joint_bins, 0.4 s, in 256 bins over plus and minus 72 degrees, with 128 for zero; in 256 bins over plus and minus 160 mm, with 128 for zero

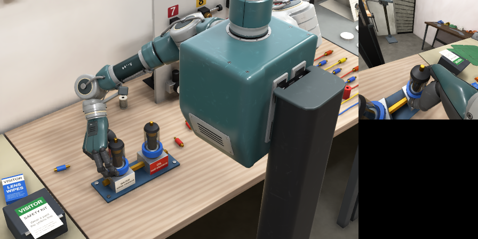R joints 64 7 -104 49 -55 78 100, 424 41 75, -40 -22 -89, -50 87 1, 51, tips 15 13 124, 24 79 126, 6 79 125, -10 42 56, -22 41 51. Torso joints 859. Base. Camera -480 708 1136, 55 -55 -63, -71 -71 1

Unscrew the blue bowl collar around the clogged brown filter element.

123 99 130 104 85 167 73 97 128 125 129 128 129 128 128 129 128 128 128 128 128 129 127 128 128 128 128
